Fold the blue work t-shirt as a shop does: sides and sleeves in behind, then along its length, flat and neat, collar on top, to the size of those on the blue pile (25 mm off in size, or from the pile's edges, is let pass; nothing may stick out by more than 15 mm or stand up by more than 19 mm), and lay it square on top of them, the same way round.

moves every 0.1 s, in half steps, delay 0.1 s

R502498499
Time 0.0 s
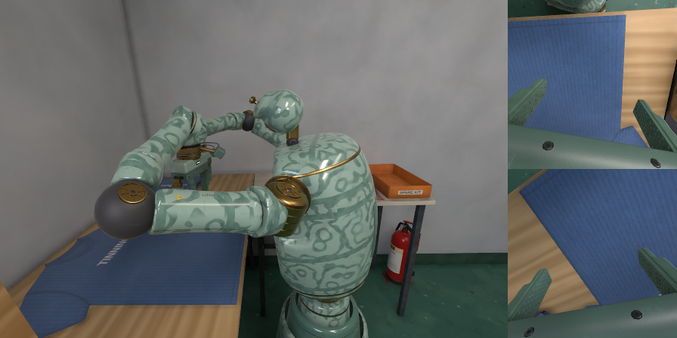C518 R442589474501600500469501405110e490532528 L454573403500600499469499405110e446542334

B500501497
L502498499 B501503490
R500500500 B502505479
B504507468
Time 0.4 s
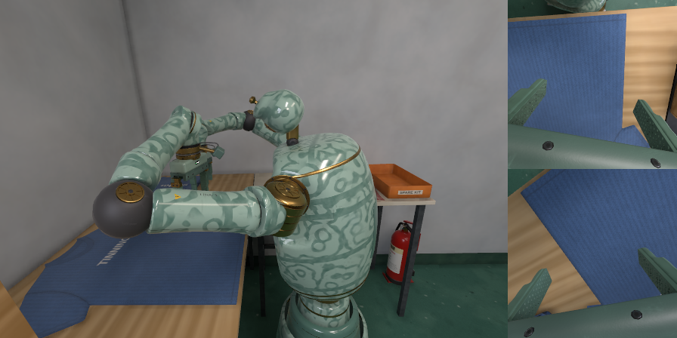C518 R442589475501600500467501405110e491532528 L453573404500600499467500406110e445542335

B505510457
B506513448
B506515439
B507516432
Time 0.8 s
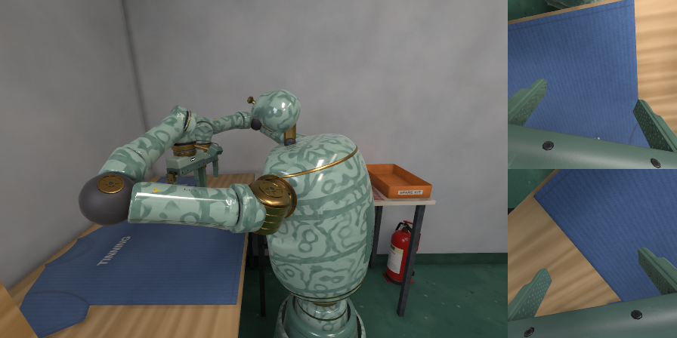C518 R447589486501600500455501411110e500532532 L448573414500600499455499411110e433542345

B508517427
B509518422
B509519419
B510520417
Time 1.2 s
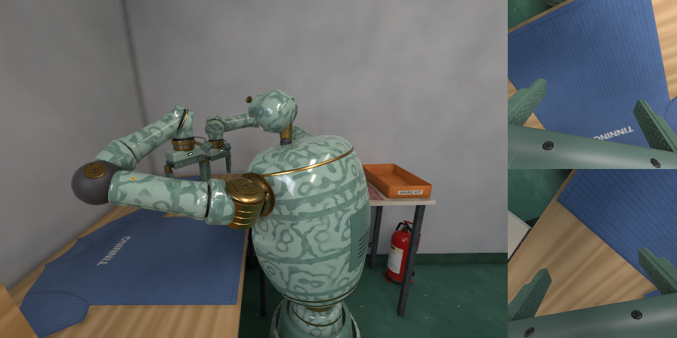C518 R457589502501600500437501422110e519532535 L443573431500600499437500423110e414542366

B510520417
B510519418
B509518422
B508517427
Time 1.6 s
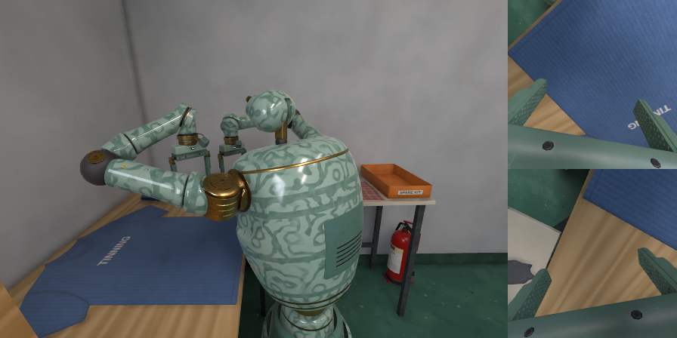C518 R472589517501600500420501439110e540532534 L441573451500600499420500440110e398542395

B507516432
B507515438
B506513446
B505511456
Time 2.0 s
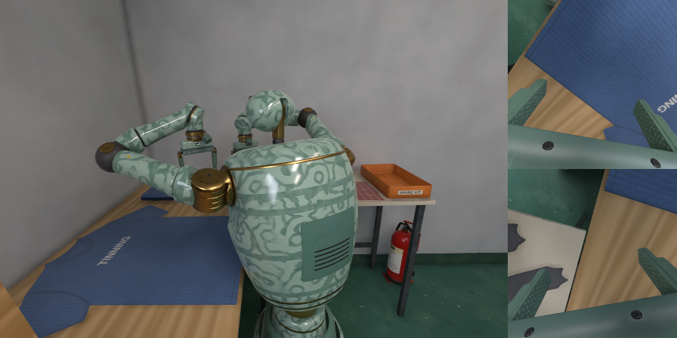C518 R487589525501600499410500456110e557532529 L444573467500600499410499456110e390542422

B503508467
B502505477
B501503488
hold
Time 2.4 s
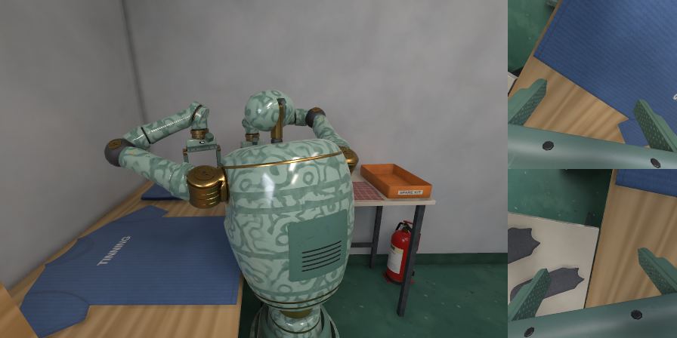C518 R494589528501600499407501464110e566532526 L446573474500600499407499464110e389542436

hold
hold
hold
hold
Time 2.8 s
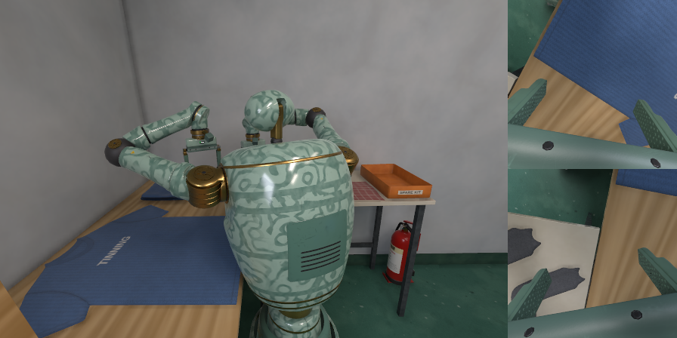C518 R494589528501600499407501464110e566532525 L446573474500600499407499464110e388542437

hold
R498498496500504500500 L488500499500498500500
R496500493500510500495 L475500499501494502495
R493500486500518500500 L453500501502490504500
R490500480500524500495 L436502501502488504496
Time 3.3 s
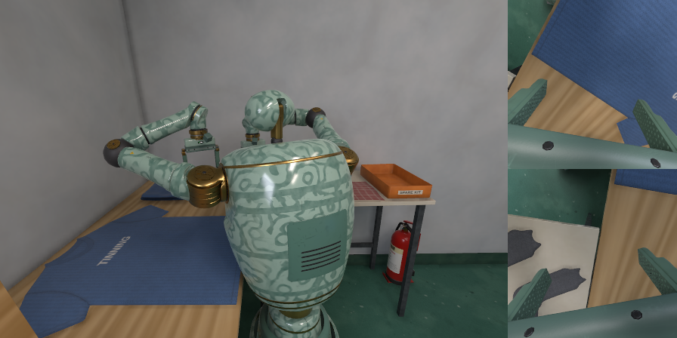C518 R494589528501600499406501467105e566532525 L444573474499600500407499463105e388542434

R488502475500530500500 L418504500503484505500
R486504471500536500496 L407508501504480507495
R487506469500538500500 L402512501504480507500e488510435
R487508469500540500495 L402514501504480507495e491508437
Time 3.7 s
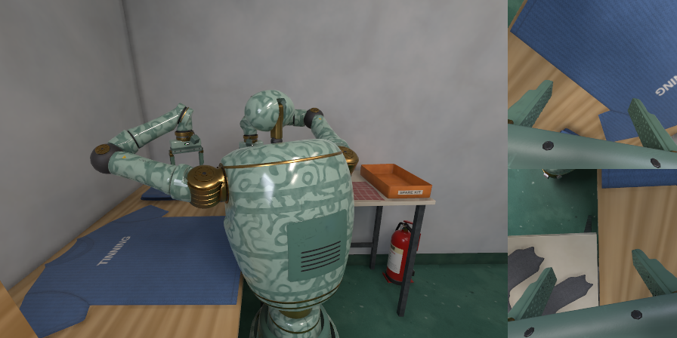C518 R491590523501600499401501488096e563532525 L428574475496600501412497452096e384544423

R489510468500540500500 L403516503504478507500
R489512468501538502495 L406520504504478507495
R488514466501538502500 L408524503502478508500
R489516463500538500495 L407524501502480508495
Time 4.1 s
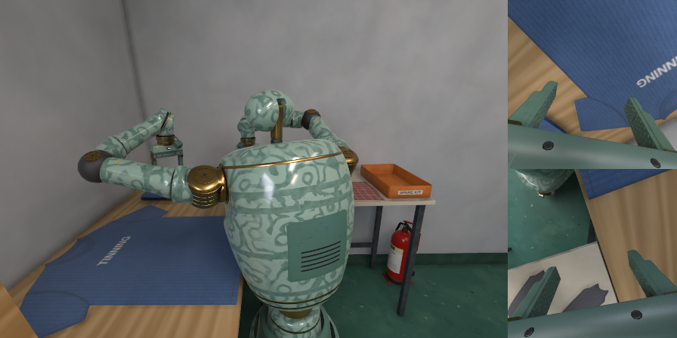C518 R488592517501600500401501516086e560534525 L407577476492600502421495440086e383547412

R489516465498540501500 L410526502504480507500
R489516465498540501495 L411530501504478507495
R489518463500540500500 L412532503504478509500
R490520462500538500495 L412534503504478509496
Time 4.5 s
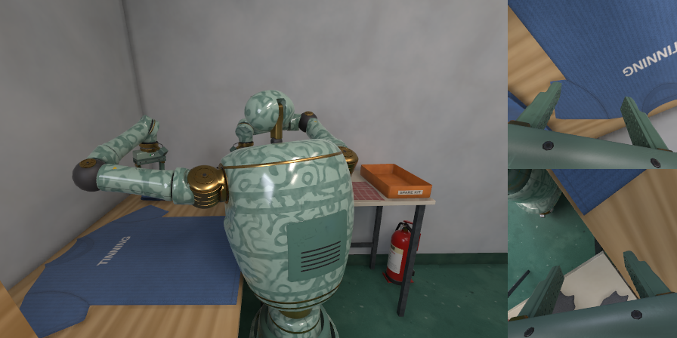C518 R486595510500600499410500544076e557536526 L389583477487599503431493428076e382551407

R490522462500538500500 L414534502504478509500
R492524462500540500496 L418536500502478508495
R492524462500540500500 L419538502502480508500
R492526462500538500495 L419538502504480507495
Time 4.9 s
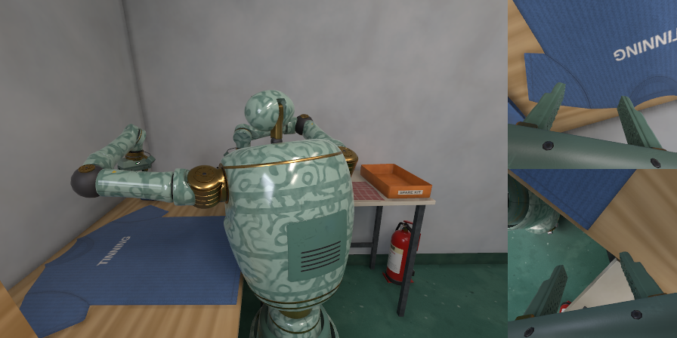C518 R484600502501600500426501567067e552539526 L371590477482598502443491418067e382555405

R492526462500538500500 L420540501504478507500
R493528459501540502495 L423542502504478509496
R493528459501540502500 L426542503504478509500
R496530460500538500500 L426544503504478509497
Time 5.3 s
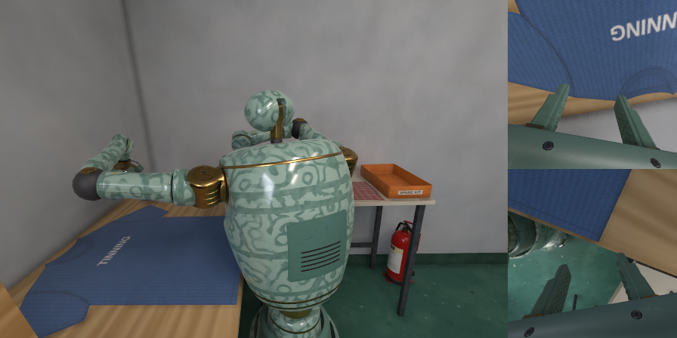C518 R482606494500600500448500585057e547543525 L354599478477597501457491410058e381557406

R496538460498538501500 L428552502506476508500
R495548458498538501495e470550497 L429562501509472509500
R496560455500538500500 L432572502512470510500
R496566455500538500500 L434578501512472510496
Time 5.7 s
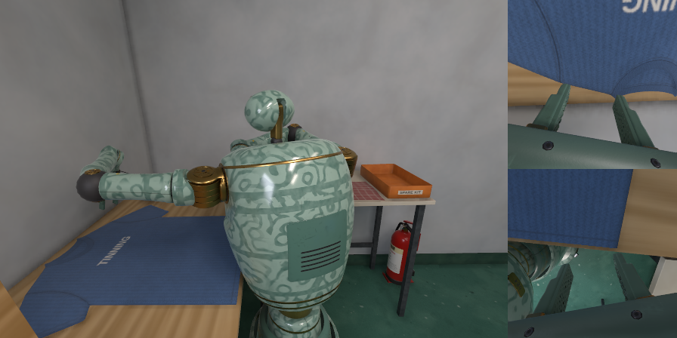C518 R481614485500600500473500596052e541551525 L339610478472596500474493404055e381560409

R498562459500534500500 L443574502509476509500
R497552466500528500500 L455564504508480507500
R498540474500520500500 L469546504507484505500
R500526482501512502497 L479530503504488503500
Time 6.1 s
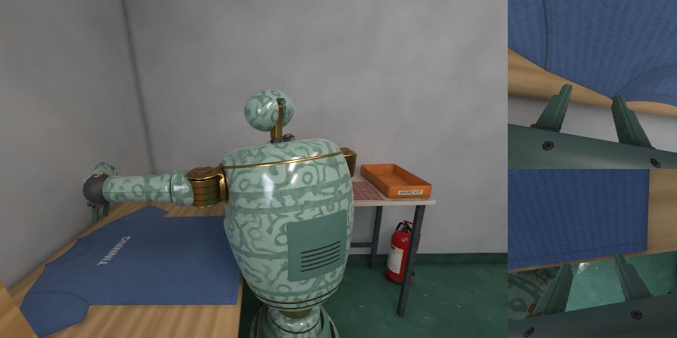C518 R480626477501600500497500600052e534561523 L327626479467594501492498400051e381565414

R500512491501506502500 L489514501
hold
hold
hold
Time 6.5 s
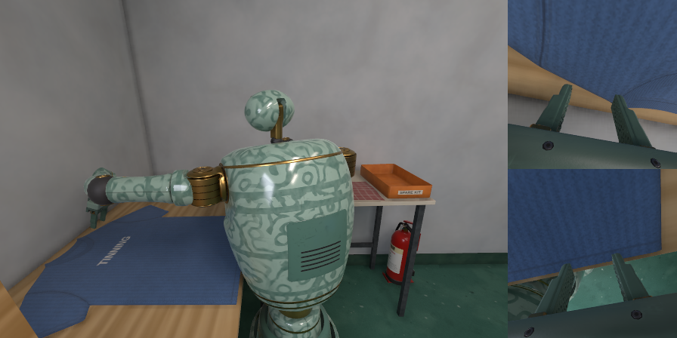C518 R479630474500600500503500600049e533564522 L324630479466594500497499400051e381567417

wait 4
L502498499
hold
hold
R502506499 L502504499
R503512496 L501510502
R502520495 L501516502
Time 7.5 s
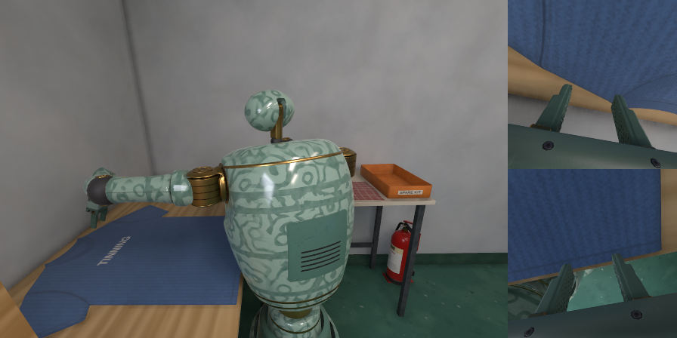C518 R479630474500600500503500600049e533564522 L324630479466594501497500400051e381567417

R501524493 L501520502
R501528493 L501522502501500502500
R501526493 L499522503
R501522493 L501518502
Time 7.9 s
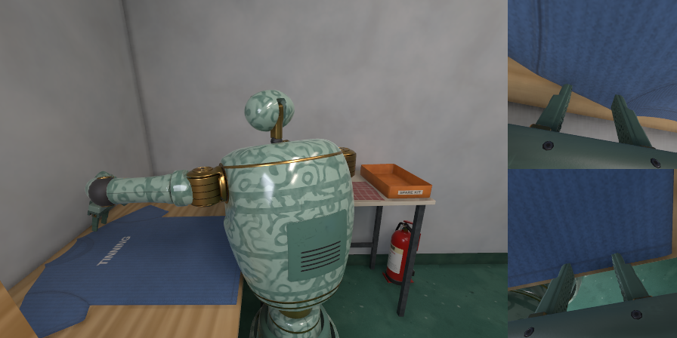C518 R480635473500600500503500600049e532567522 L324635480466594501497500400051e381568418

R502516495 L501514502
R501508497
L500502500500500500497
L500500500
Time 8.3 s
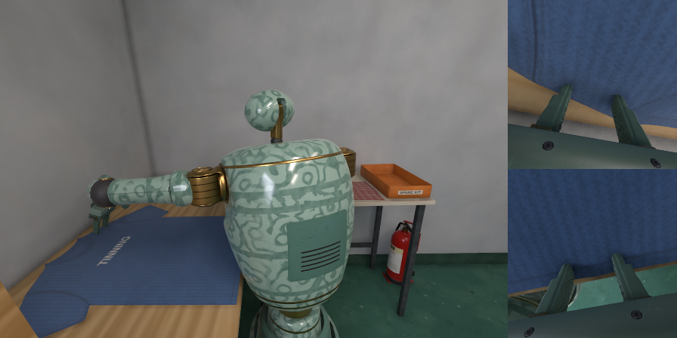C518 R480638472500600500503500600049e531569521 L324638480466594501497500400051e381569419

hold
hold
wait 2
R502502499500500500494 L500500500500500500495
hold
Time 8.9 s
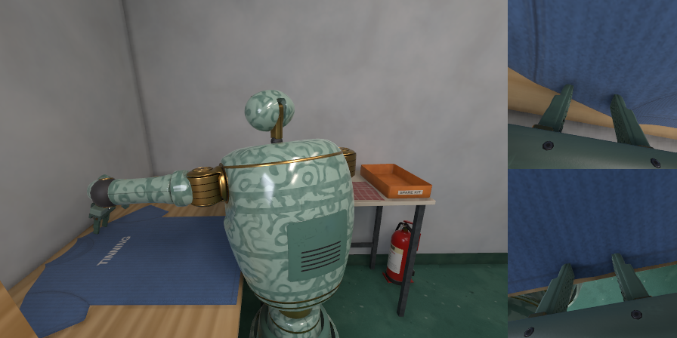C518 R480638472500600500503500600049e531569521 L324638480466594501497500400048e381569419

hold
hold
R500504500500500500494 L502500499500500500494
hold
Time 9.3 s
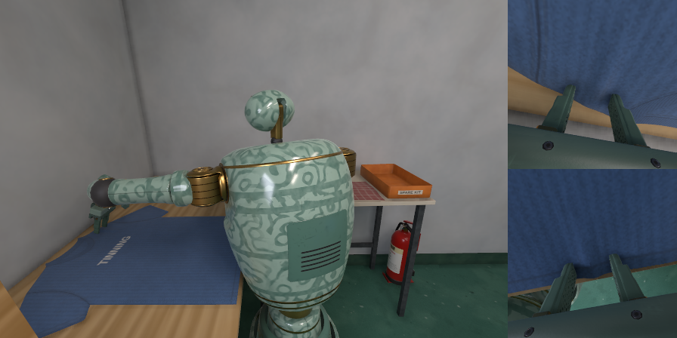C518 R480638472500600500503500600043e532569521 L324638480466594501497500400043e381570419

hold
hold
R500502500500500500493 L500500500500500500494
hold
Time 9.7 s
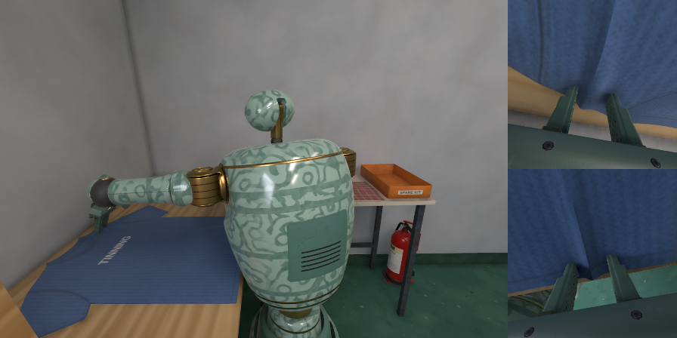C518 R480638472500600500503500600031e532569521 L324638480466594501497500400031e381569419

hold
hold
R502504499500500500494 L499500498502500499494
hold
L500500500500500500500
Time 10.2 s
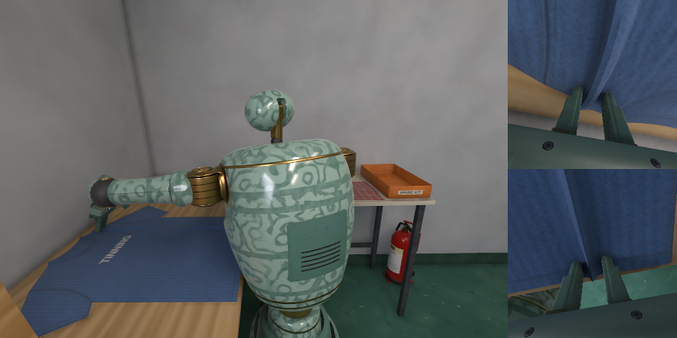C518 R480638472500600500503500600025e532569521 L324638480466594501497500400025e381569419

hold
L500500500
R502502499500500500495 L500500500500500500495
hold
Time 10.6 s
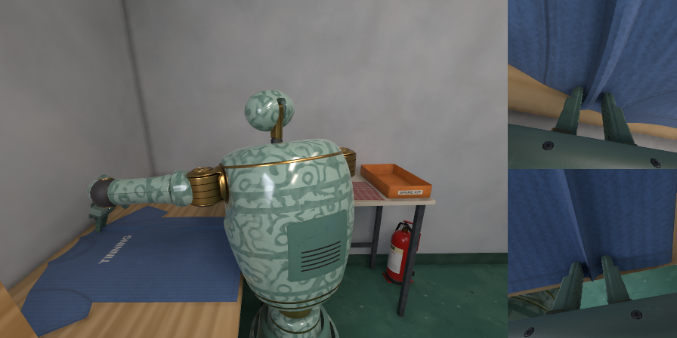C518 R480638472500600500503500600021e532569521 L324638480466594501497500400021e381569419

L500500500
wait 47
R500504500500500500492 L500500500500500500492
hold
hold
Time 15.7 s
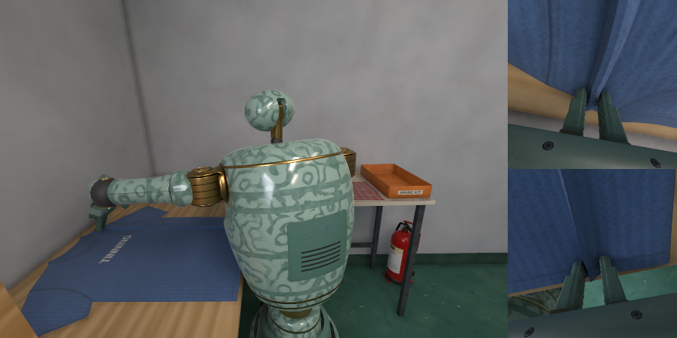C518 R480638472500600500503500600013e532570521 L324638480466594501497500400013e381569419

hold
R502502499502500499495 L500500500500500500496
hold
L499500498500500500497
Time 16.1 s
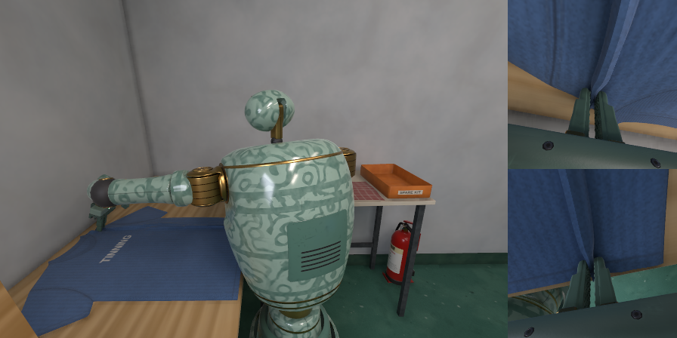C518 R480638472500600500503500600007e531569521 L324638480466594501497500400008e381570419

R501504502500500500493
hold
hold
L500500500
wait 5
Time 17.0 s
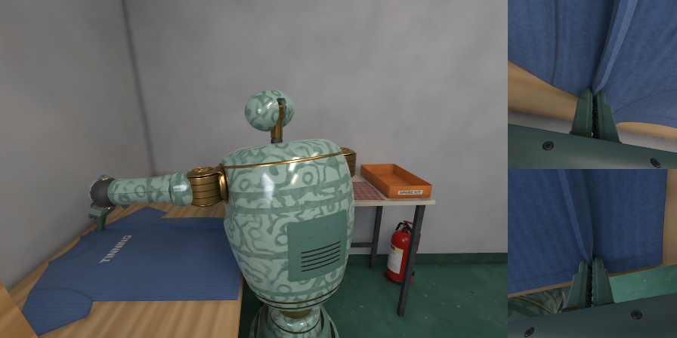C518 R480638472500600500503500600004e531569521 L324638480466594501497500400004e381570419

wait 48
L500502500
hold
hold
R503492501 L499492498
R504478500502498499500 L501478497503500501500
R504458500504498500500 L502460495504500500500
R507440501506500499500 L504444489507500501500
R509424505511500499500 L505426487511498499500
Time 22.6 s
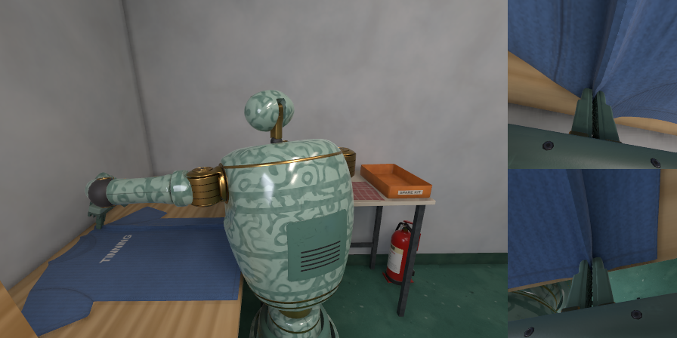C518 R480634472500600502503498600004e531566521 L324634480466594502497501400004e381568417

R512414510515496499500 L506416486515496499500
R514408520520492499500 L510412484520494499500
R514408529524492499500 L511412481523492502500
R513412536524492499500 L514412482525490501500
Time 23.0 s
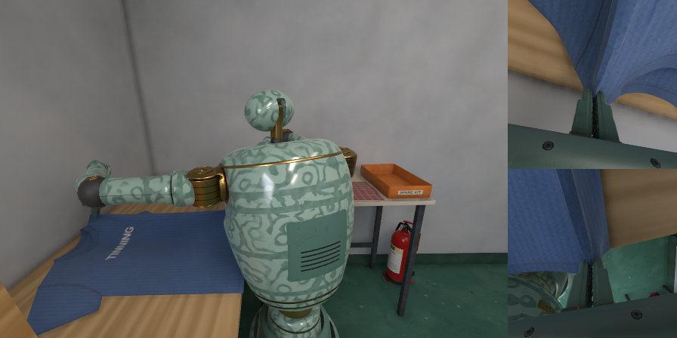C518 R482617475500599512500488599004e532551520 L325617477466593511499512401004e381564407

R512416543527490500500 L516414483527490500500
R510420548528488502500e529428486 L516418483526488503500
R510422551529486504500e534430483 L516422483527486505500
R508426556529486504500 L516426483527486505500
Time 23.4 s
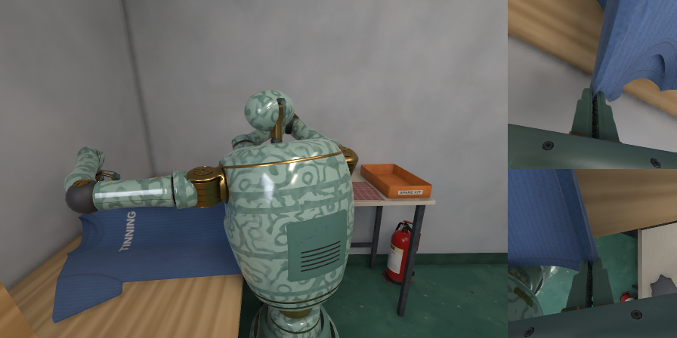C518 R484599484497595530493470595004e537534517 L328600473464590526506530405004e382562395

R508428561529486504500 L519430484529486504500
R506430566527486505500 L519432484529484504500
R508432570527486505500 L522434485527484505500
R506434571529486504500 L522434485527486505500
